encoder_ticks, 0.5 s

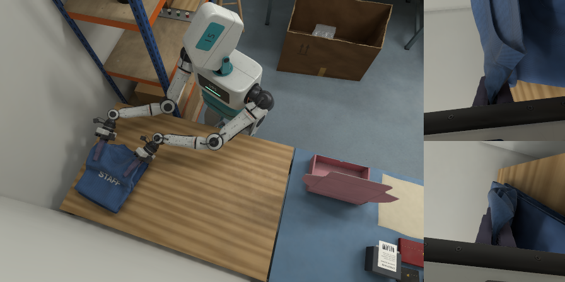R joints 50 -4 43 63 28 -61 24, 779 -323 105, 90 30 -31, -29 -10 -95, 9. L joints 65 -13 -77 49 -11 -54 -10, 733 -122 104, 95 -10 -30, -30 3 -95, 9. Torso joints 285. Base. Camera 697 542 1397, -28 -31 -91, -65 76 -6
2622,2008,2535,2764,2367,1356,2317,9,2786,1903,1174,2604,1926,1432,1938,9,285,0,0,2048

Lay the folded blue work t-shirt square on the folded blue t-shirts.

2615,2005,2529,2787,2347,1333,2339,5,2788,1893,1186,2609,1952,1402,1918,4,285,0,0,2048
